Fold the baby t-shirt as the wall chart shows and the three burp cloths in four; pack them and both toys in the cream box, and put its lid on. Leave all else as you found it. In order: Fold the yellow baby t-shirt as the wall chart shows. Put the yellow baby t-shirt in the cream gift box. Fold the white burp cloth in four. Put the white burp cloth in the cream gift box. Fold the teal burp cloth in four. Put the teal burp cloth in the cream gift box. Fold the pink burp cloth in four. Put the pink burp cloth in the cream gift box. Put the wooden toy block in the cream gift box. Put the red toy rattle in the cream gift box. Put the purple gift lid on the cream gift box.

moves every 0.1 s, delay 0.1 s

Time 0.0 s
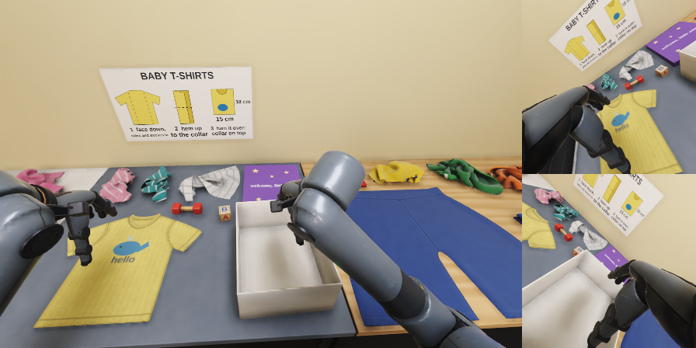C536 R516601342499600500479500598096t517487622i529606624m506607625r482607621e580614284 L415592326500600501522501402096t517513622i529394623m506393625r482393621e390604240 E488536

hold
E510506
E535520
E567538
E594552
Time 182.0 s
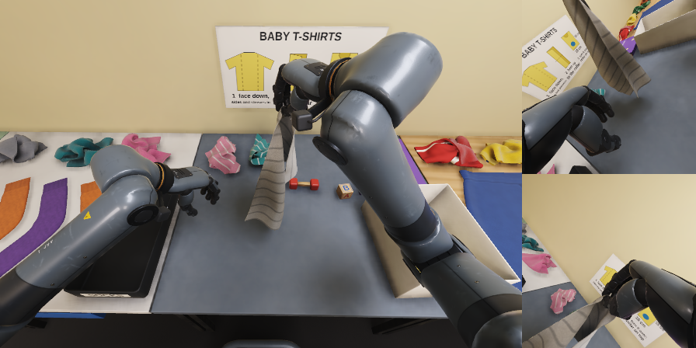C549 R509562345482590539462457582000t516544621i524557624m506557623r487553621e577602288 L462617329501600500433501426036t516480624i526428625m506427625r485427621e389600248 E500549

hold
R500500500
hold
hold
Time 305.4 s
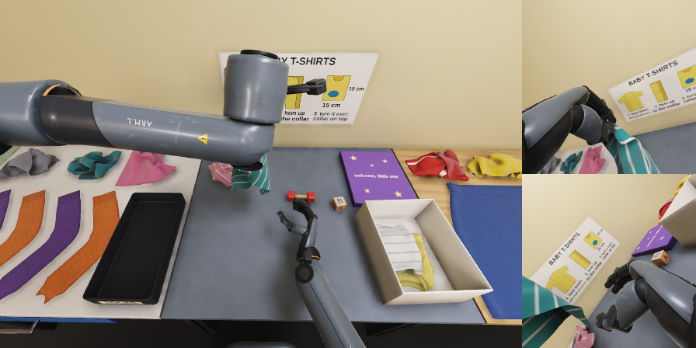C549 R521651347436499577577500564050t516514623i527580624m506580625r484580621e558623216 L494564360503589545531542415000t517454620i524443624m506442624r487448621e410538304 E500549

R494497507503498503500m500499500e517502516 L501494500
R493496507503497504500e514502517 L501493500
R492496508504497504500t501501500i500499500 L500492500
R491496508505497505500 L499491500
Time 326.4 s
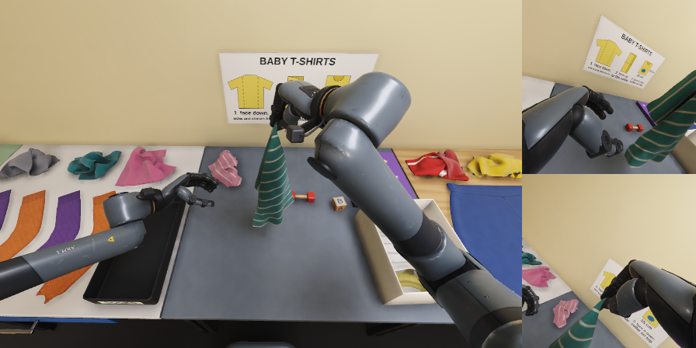C549 R507572349472589535469457585000t515542623i524551625m506550625r487548621e583605281 L461632350588547501501500400051t517487624i527420625m506420624r484420621e377578254 E500549

Le498490506
Le498489506
hold
Le499490507
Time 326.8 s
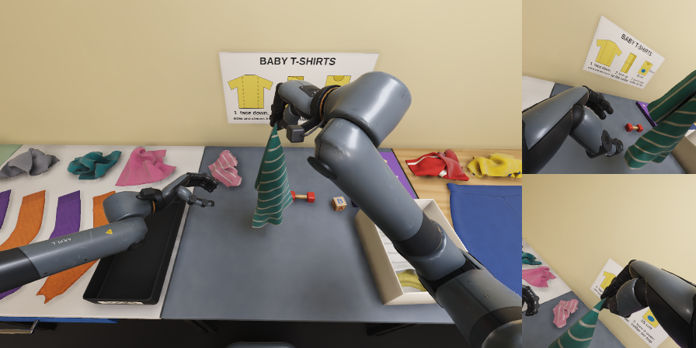C549 R507572349472589535469457585000t515542623i524551625m506550625r487548621e583605281 L461632350588547501501500400051t517487624i527420625m506420624r484420621e376574256 E500549

L500500499e499487509
Le499486509
Le500487510
R500499500e506495502 L500500500e500487510
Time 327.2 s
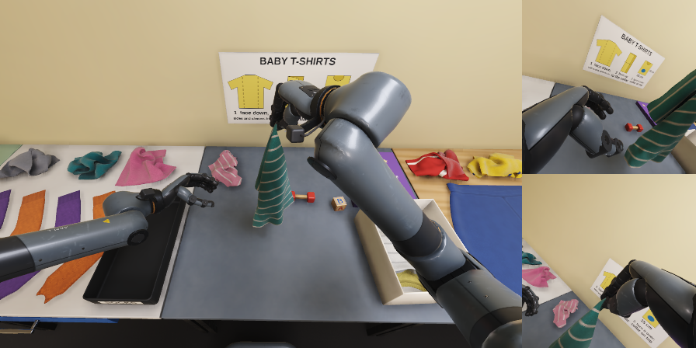C549 R507572349472589535469457585000t515542623i524551625m506550625r487548621e583605281 L461632350588547501501501400051t517487624i527420625m506420624r484420621e376569259 E500549

Re522482505 Le500492506
Re534471506
Re536465505
R501499500500500500500e534462503
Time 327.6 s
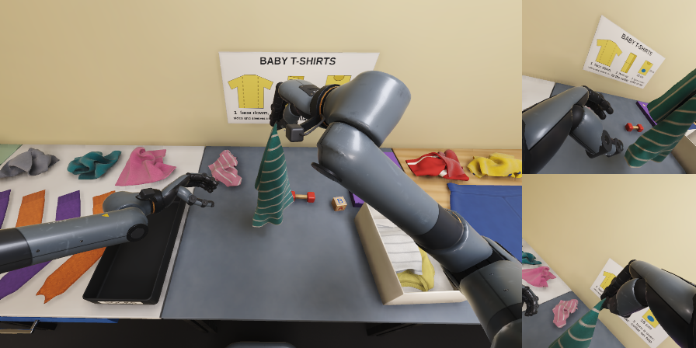C549 R507572349472590535469458585000t515542623i524551625m506550625r487548621e592598282 L461632350588547501501500400051t517487624i527420625m506420624r484420621e376566261 E500549

Re531460502
Re527459501
R500500500500500500500e524458500
Re520457499
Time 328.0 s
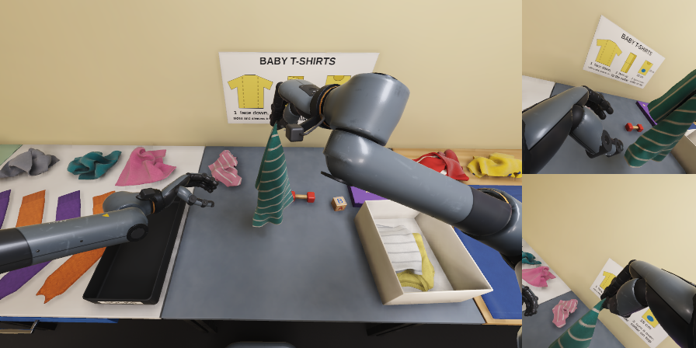C549 R507572350472590535469458585000t515542623i524551625m506550625r487548621e605581284 L461632350588547501501500400051t517487624i527420625m506420624r484420621e376566262 E500549

Re516458498
Re513459497
Re509462497
Re507462497
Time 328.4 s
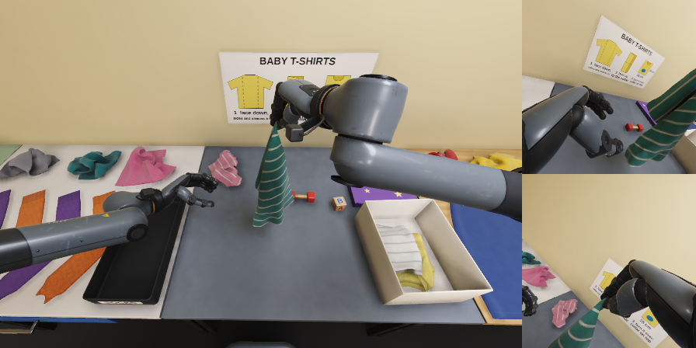C549 R507572350472590535469458585000t515542623i524551625m506550625r487548621e612563283 L461632350588547501501500400051t517487624i527420625m506420624r484420621e376566262 E500549

R500499500e505464495
Re502467496
Re501468496
Re500471496
